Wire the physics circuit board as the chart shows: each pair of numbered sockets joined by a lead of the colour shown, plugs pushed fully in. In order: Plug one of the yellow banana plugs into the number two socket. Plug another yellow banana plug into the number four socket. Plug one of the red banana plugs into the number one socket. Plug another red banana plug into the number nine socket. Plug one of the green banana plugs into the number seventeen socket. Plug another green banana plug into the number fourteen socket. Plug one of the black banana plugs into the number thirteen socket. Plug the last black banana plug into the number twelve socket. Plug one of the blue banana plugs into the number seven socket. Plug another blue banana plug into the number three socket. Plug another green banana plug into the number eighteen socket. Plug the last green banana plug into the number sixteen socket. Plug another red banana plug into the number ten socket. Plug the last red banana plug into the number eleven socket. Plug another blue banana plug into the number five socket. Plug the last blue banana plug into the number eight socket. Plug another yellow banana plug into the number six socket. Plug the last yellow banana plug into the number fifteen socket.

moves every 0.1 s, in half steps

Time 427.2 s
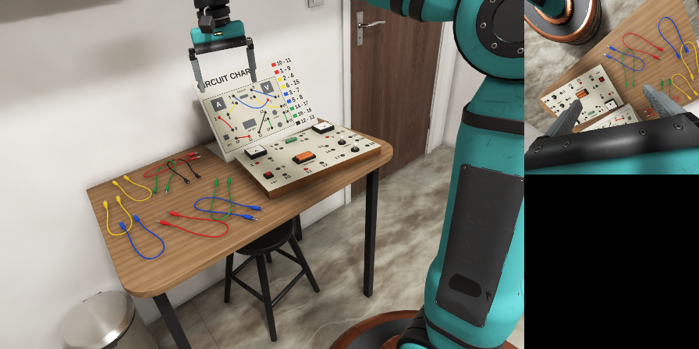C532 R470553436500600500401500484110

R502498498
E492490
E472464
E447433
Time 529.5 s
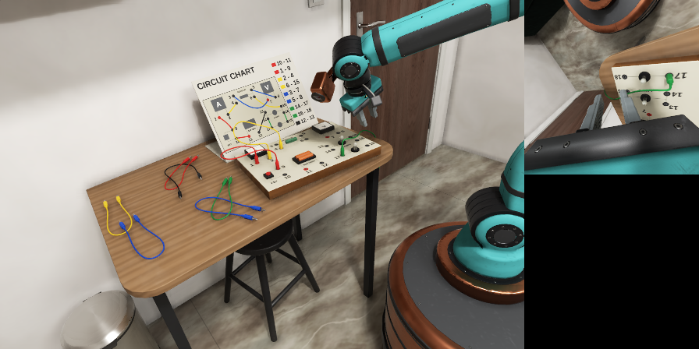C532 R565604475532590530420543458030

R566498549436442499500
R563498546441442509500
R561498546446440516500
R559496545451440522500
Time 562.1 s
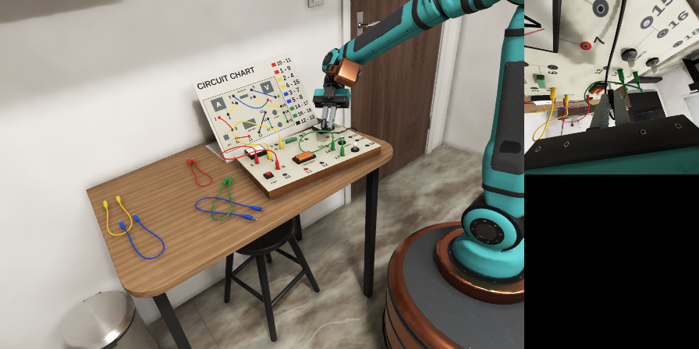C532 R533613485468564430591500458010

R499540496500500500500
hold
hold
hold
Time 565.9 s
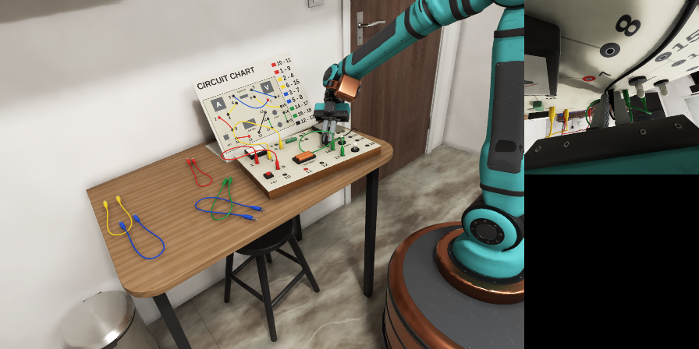C532 R533624485468564430591500458010

R503500500
R503498500502500499510
R503496500
hold
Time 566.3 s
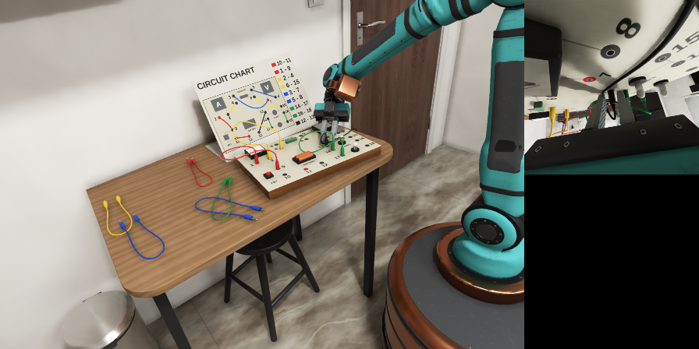C532 R533624486468564430591500458020

hold
R503494500
R509476516
R517452532
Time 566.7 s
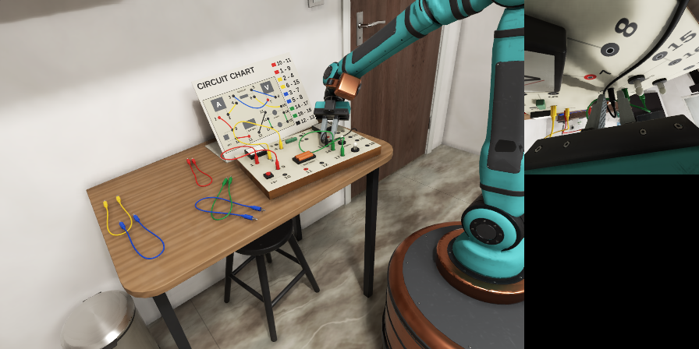C532 R534622487468564430591499458020

R526418551
R530392560503500500500
R531374560510500497500
R526364551520498493500
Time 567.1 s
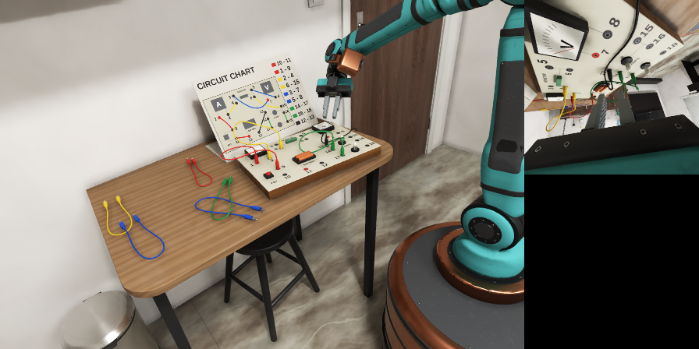C532 R538604497469567432591500458020

R522360541529498488500
R519364534535498483500
R516384526532500485500
R512410518524502488500
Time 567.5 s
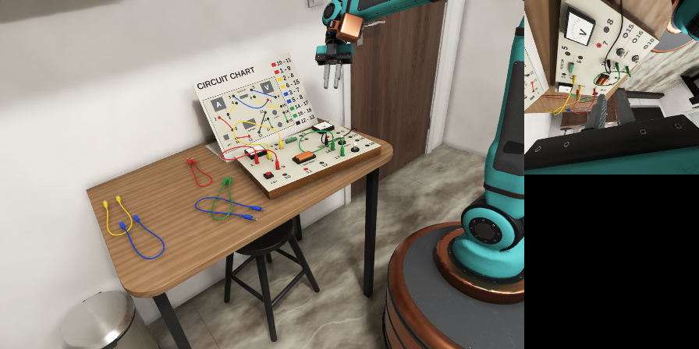C532 R541583503475580445591500459020

R508446509515502493500
R504474505
R501490501503500500500
hold
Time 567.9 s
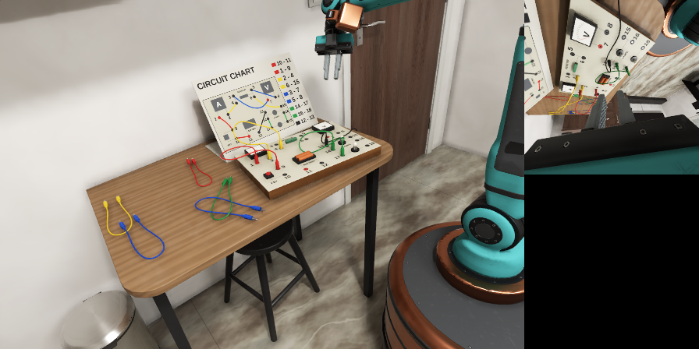C532 R542578504477583449591500458020

hold
hold
R526502514500504500510
R551508532500508500500
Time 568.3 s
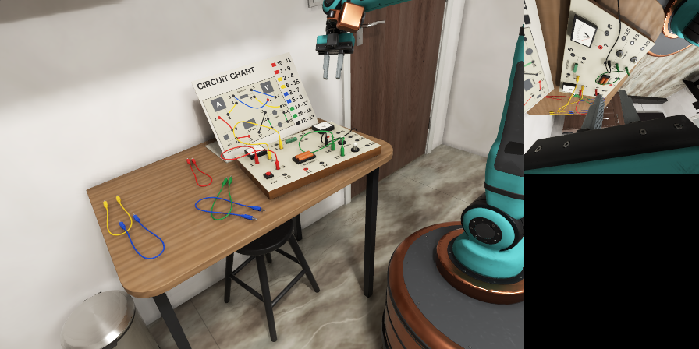C532 R543579505476583449590500457030

R585514555499514501500
R605522569499520501500
R615540575497526503500
R612560574497530503500
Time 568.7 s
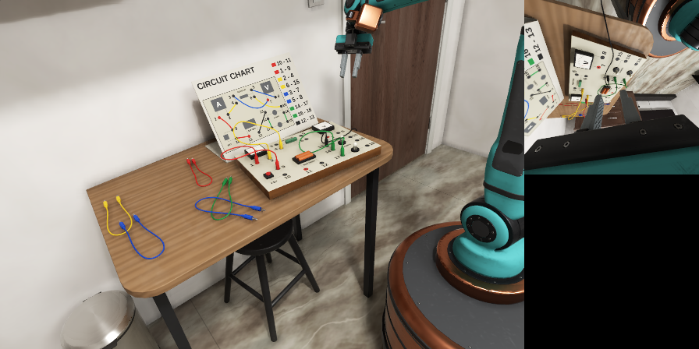C532 R560584517469582451585501447030

R599588567499532501500
R587608558499534502500
R577624550497534500500
R573632546497536501500
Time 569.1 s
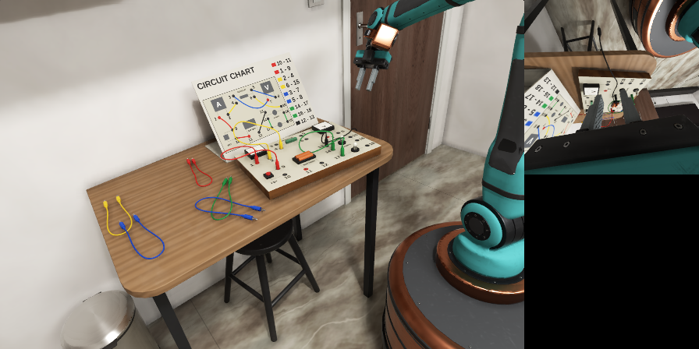C532 R574602527458580457573501431030

R568636546497534501500
R567636544499532502500
R560632540499528502500
R553626534500522500500
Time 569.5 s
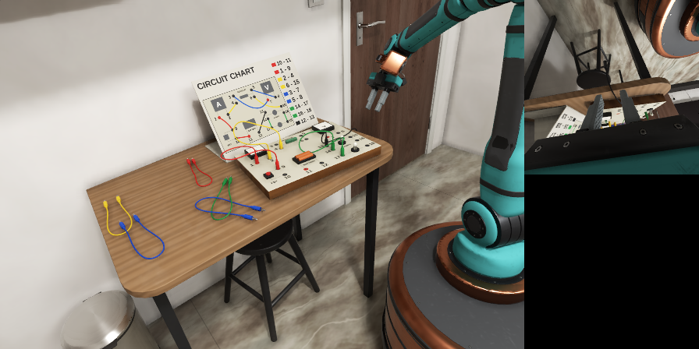C532 R585625534450578464559500419030

R536606523501514498500
R521582512501508498500
R509550503
hold
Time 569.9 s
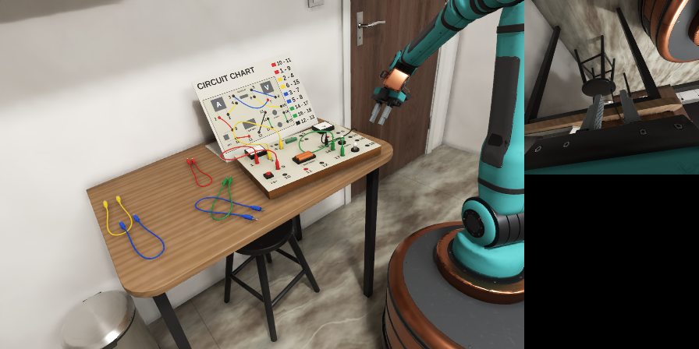C532 R589638537448579466555500416030

hold
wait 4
R498498499
hold
R498500499
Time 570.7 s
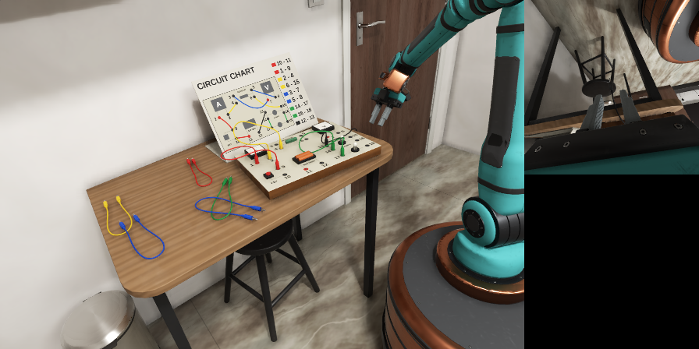C532 R589639537449579466555500416030

hold
hold
hold
R504494489488508490500
R507490479474516477500
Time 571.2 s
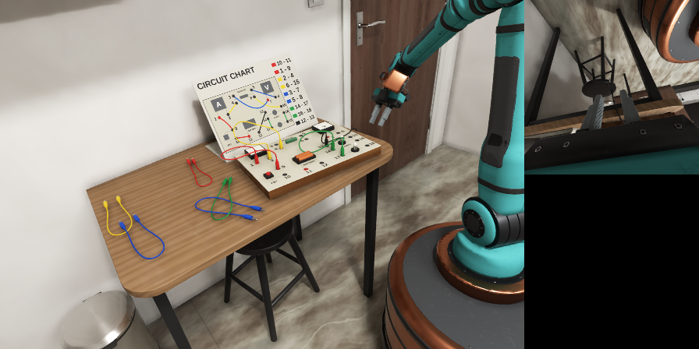C532 R589639536449579466554498416030

R507488471456524462500
R507486469443532453500
R510486469436536448500
R510486468434538446500
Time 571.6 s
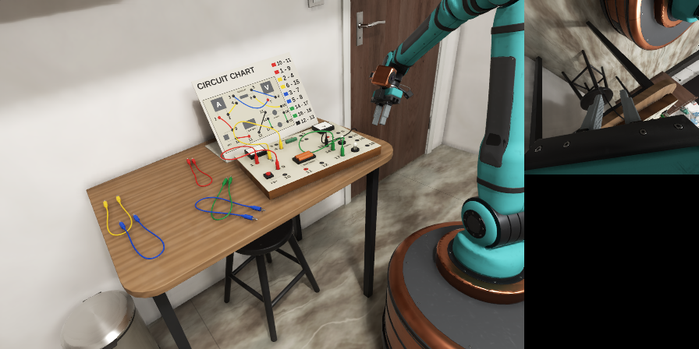C532 R590637532461577450534462414030

R509486469432538444500
R507486470433538443500
R507488470432538444500
R506488466432538445500
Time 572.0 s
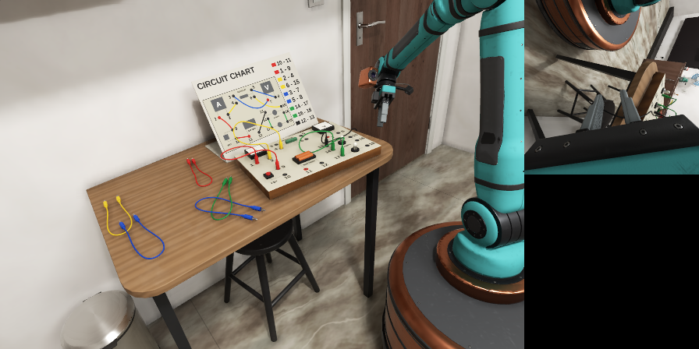C532 R591635527471564429497425433030

R503488465434536445500
R499492464439532449500
R486502465456524462500
R478510467472514477500
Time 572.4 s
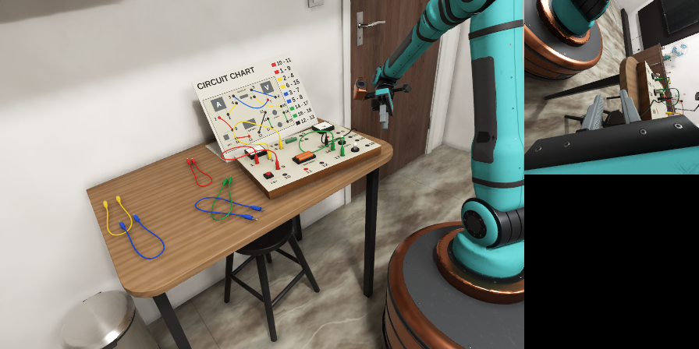C532 R591634521472545415463413466030

R479508477
hold
R497500497500502500500
hold
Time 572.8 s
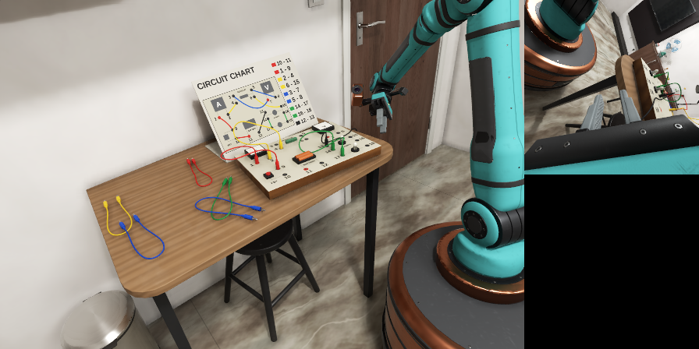C532 R588635518472541413458413472030

hold
hold
R495510505511494510500
R491522515522488521500
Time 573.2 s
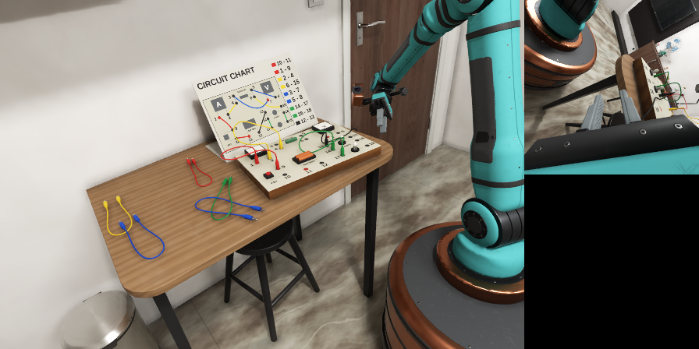C532 R588636519471542414459413471030

R489532522536482536500
R488536524548476545500
R489536524556472552500
R487536524559472554500
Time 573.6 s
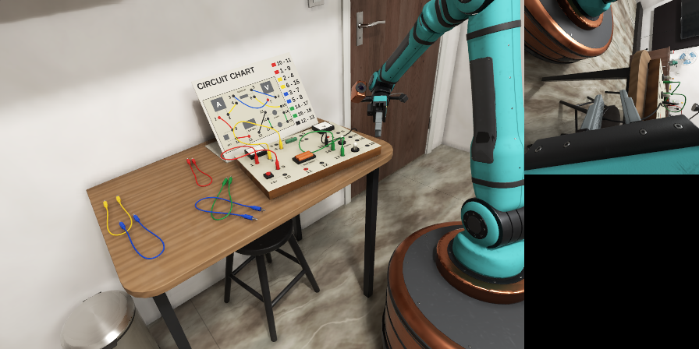C532 R586642523470555422485417447030

R488534524559472556500
R489532523560472556500
R488532523560470555500
R487532524561470555500
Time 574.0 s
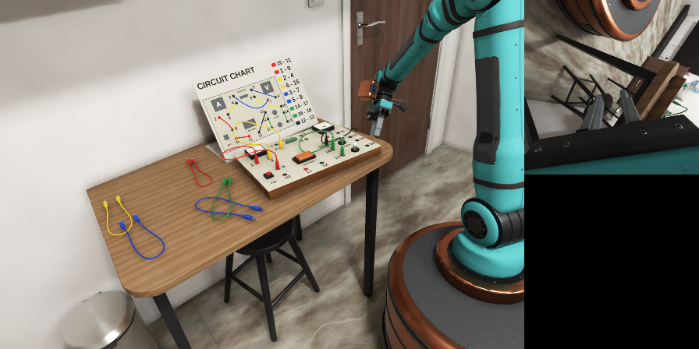C532 R584648527461568438521441422030

R484534524559470555500
R482534522559472554500
R479536522554474551500
R474534515548478544500
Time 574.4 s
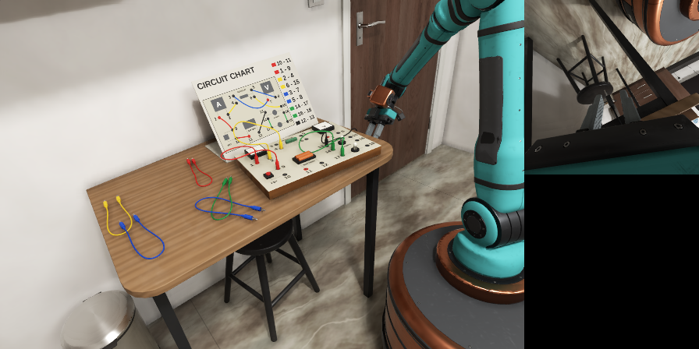C532 R581654531447572454548480414030

R469524504532484530500
R466514492519492517500
R475504488
R486500491
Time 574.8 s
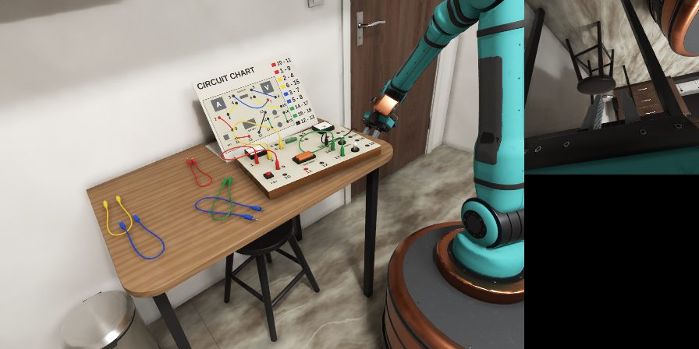C532 R576658531441570461555500416030

hold
hold
hold
R491490490508500488493
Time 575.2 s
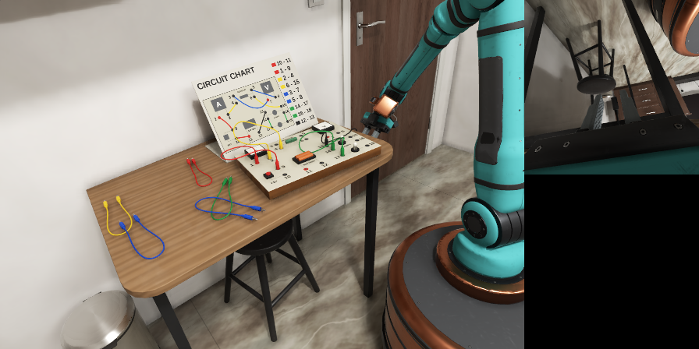C532 R575658530441571461555500416029

R482486485514500477500
R472484478517500476500
R472488478513500481500
R480494485507500490500
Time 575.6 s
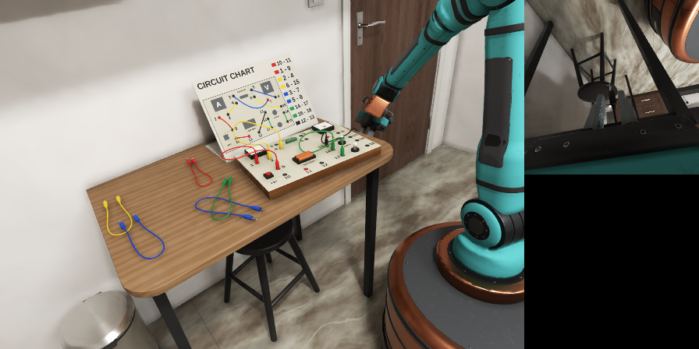C532 R571656527450580467555500416023

hold
hold
R501498498500500500477
hold
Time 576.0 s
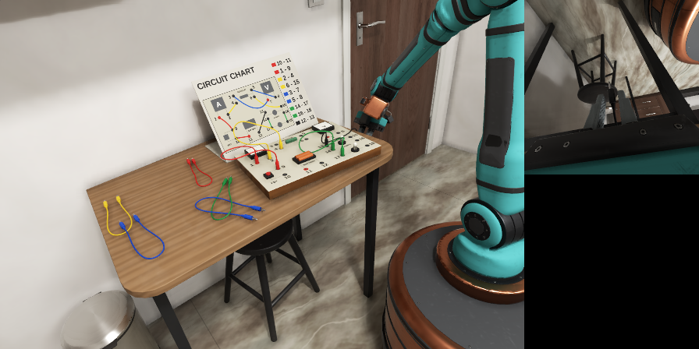C532 R570656527451581468555500416013

hold
hold
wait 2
R519484512
R539468524500502500500
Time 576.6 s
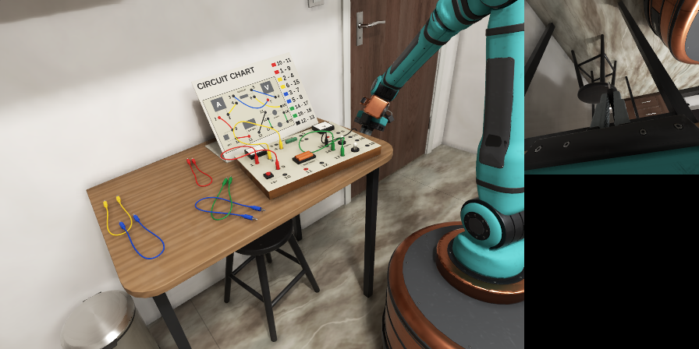C532 R571655528451581468555500416009

R553442533500512494500
R551416532498526487500
R541384524493542475500
R530362518488556466500
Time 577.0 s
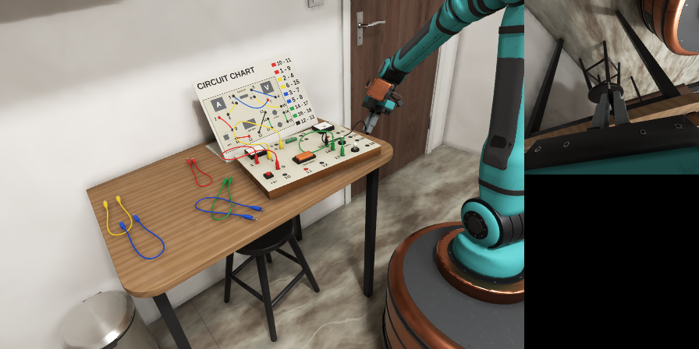C532 R579640533454585473540493409009

R520352511486566460500
R511352506485572459500
R504360501486576458500
R499368492486580459500
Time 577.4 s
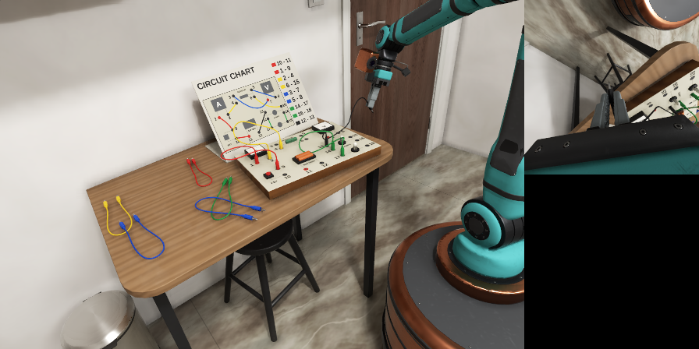C532 R581616534467593482496480402009

R489378480488582459500
R478388466492582460500
R465404450495582460500
R453420435496580460500
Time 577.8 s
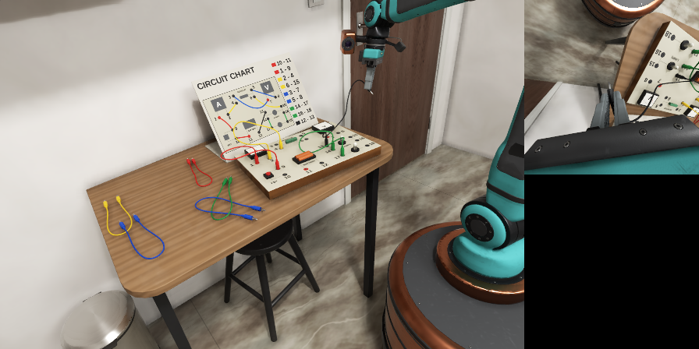C532 R577598528483598490447482417009

R444440422498580460500
R438458415502580458500
R438474407509580459500
R432486407513580458500
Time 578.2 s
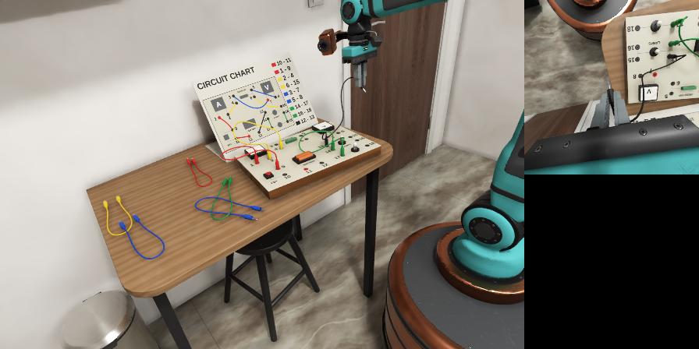C532 R567591514505600494413501450009

R430492405522578461500
R429496405531576463500
R430496404540574468500
R429498403546572471500
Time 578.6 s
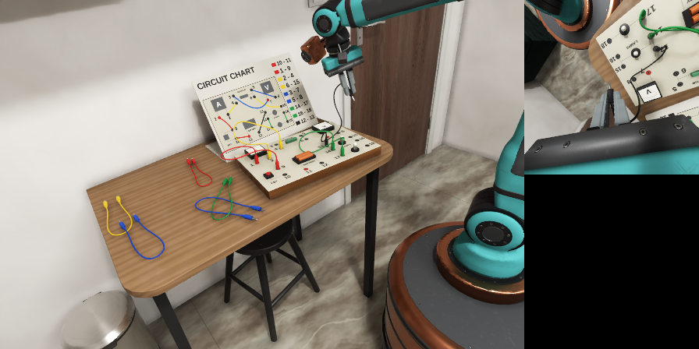C532 R555591498526596506404526495009

R427498403554570477500
R424498400560566484500
R421498396563560491500
R420502393567554496500
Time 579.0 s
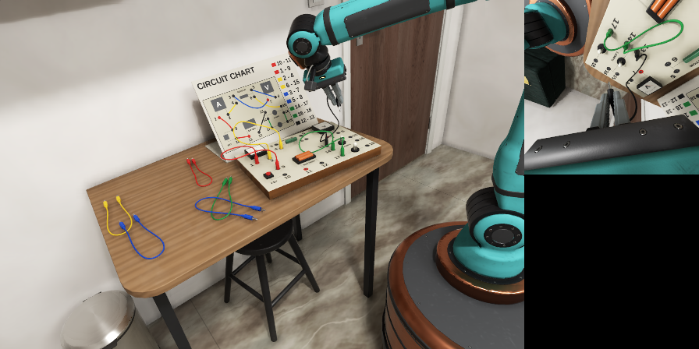C532 R541591481541588526413528540009

R419514391569548500500
R419528391569542504500
R431548404560534502500
R447566424549526500500
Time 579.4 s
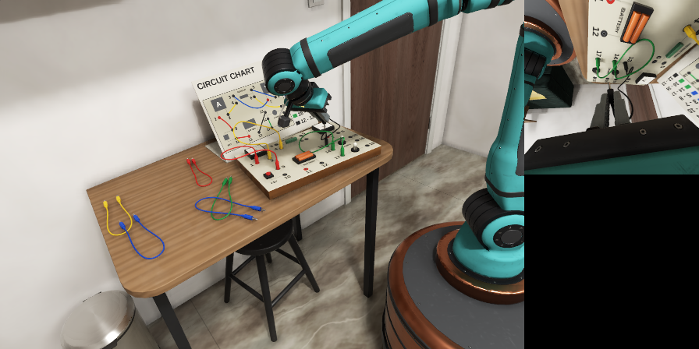C532 R528596464548574548425506566010

R468588452531516499500
R484604476
R496600491
R500580496
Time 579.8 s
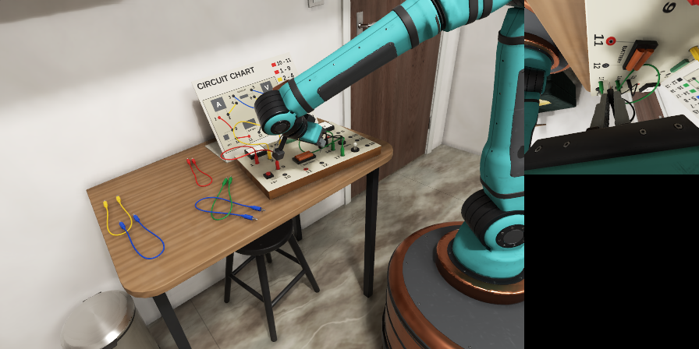C532 R525613460551568552429500570010

R502550497
hold
R503506499500500500500
hold
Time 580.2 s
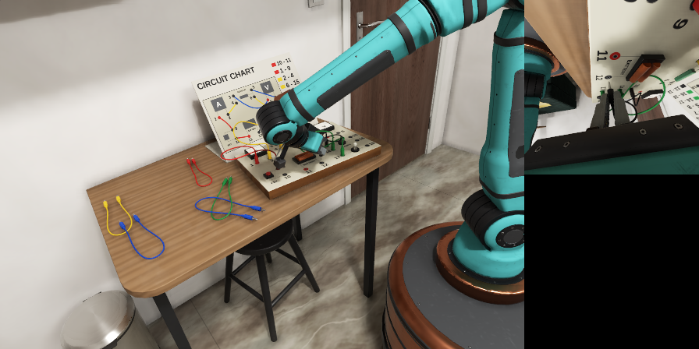C532 R525617460551569552429500570010

hold
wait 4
R503500499
R504504500
R504508500
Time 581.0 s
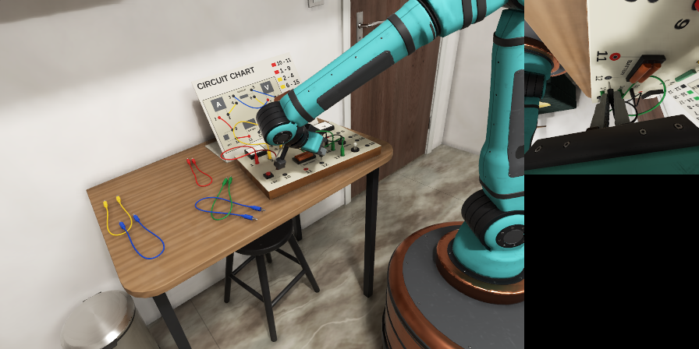C532 R525618460551568552429500570010

R503510499
R501512498
R501512498
hold
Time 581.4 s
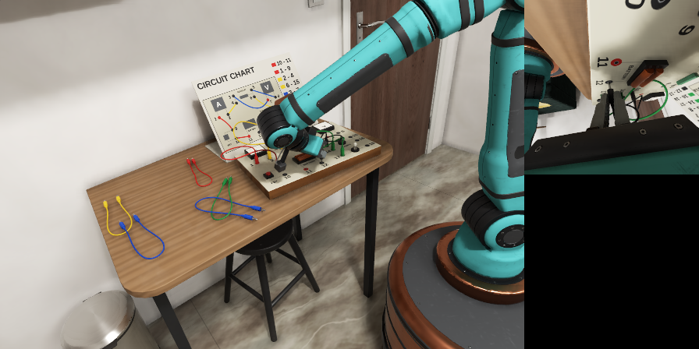C532 R525620460551568552429500570010

hold
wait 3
R503508499499500502500
R503516499498500503500
R503522499495500504500
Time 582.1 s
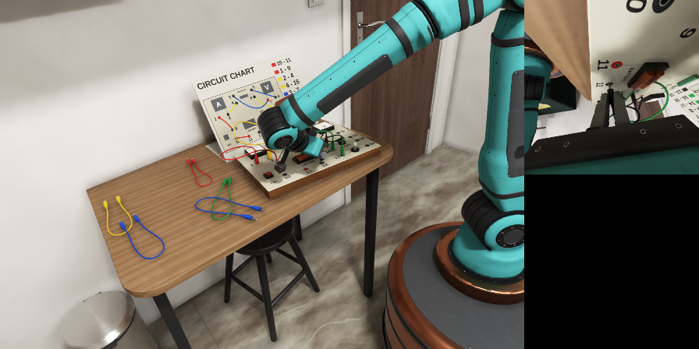C532 R525621460551569552429500570010

R503524499
R503518499499500502500
R503514499503500499500
R503500499504500498500
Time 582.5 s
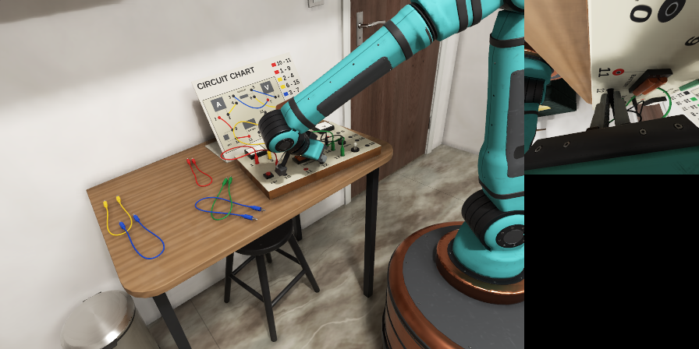C532 R525624460551569552429500570010

R503496499
R503494499
hold
hold
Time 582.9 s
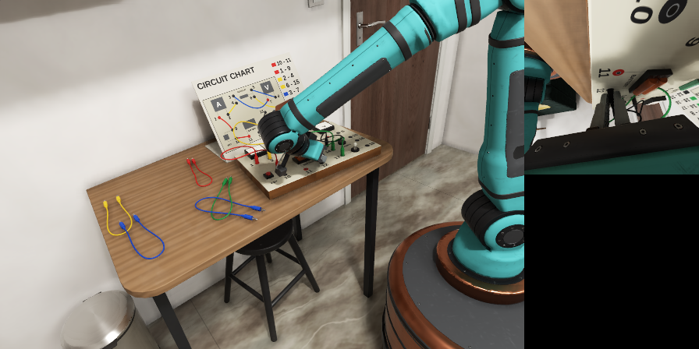C532 R525624460551569552429500570010

R503498499
R503502499
R503504499
hold
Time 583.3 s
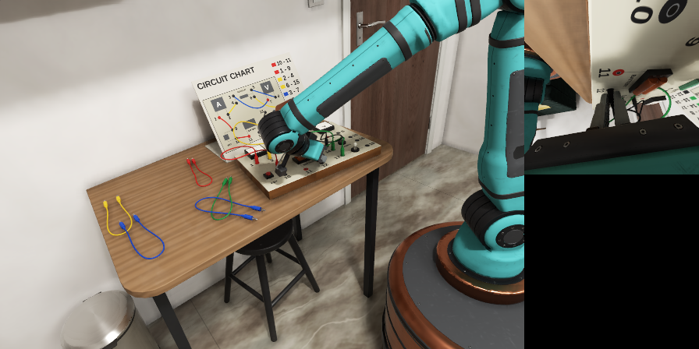C532 R525624460551568552429500570010

R503500499
R503498499500500500510
R503496499
hold
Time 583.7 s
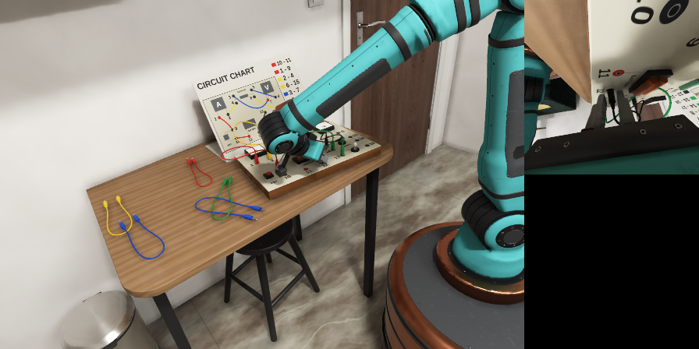C532 R525624460551568552429500570020

hold
R500494496
R488476485
R476450473
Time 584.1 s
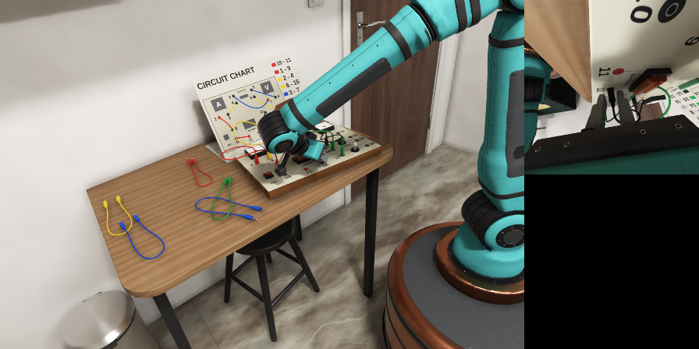C532 R525623460551568552429500570020

R458418465
R447396464497498501500
R442386476490488505500
R444386488479476508500
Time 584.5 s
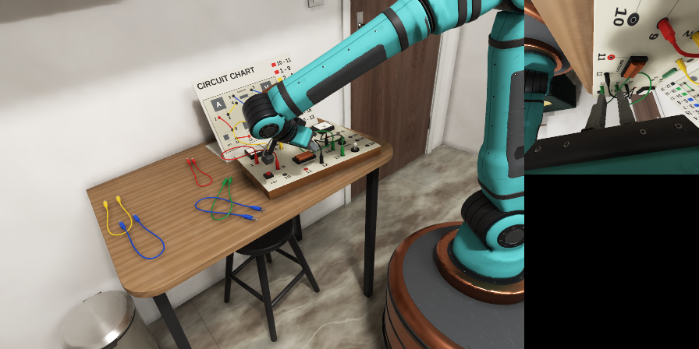C532 R518610455551569552428500570020

R451394499467458515500
R458408506457446517500
R463418508451438522500
R466422509449436521500
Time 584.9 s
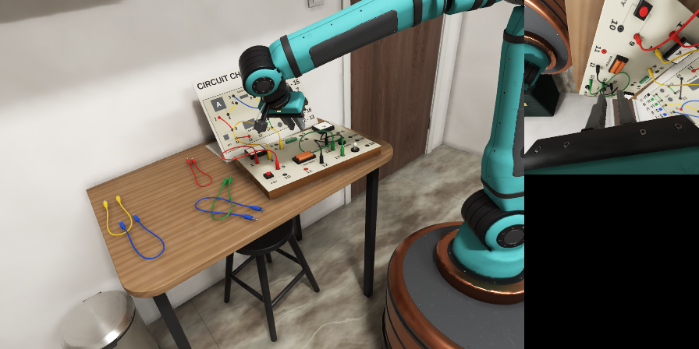C532 R508592455530584545411507546020

R465424508450436524500
R465424507452438522500
R468428509460448520500
R472438506468460516500
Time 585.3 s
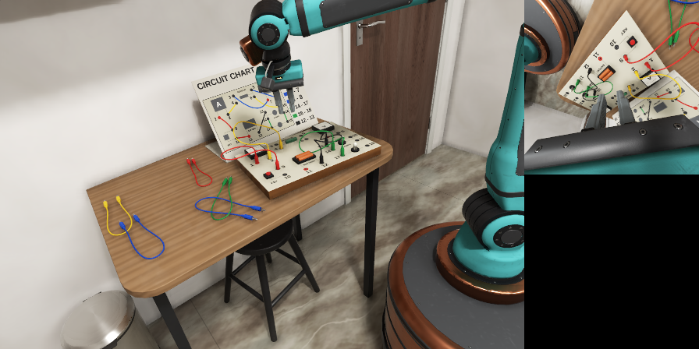C532 R503581456509596528401505514020

R482458504482476510500
hold
R499492499497496503500
hold
